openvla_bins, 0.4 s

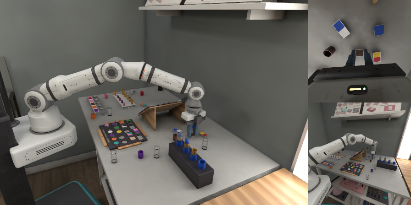R 184 153 1023, 0 92 40, 88 -19 44, 24. Base. Camera 567, 1 -92 -40

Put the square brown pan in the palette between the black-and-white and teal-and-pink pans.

128 123 126 128 128 128 45 128 128 128
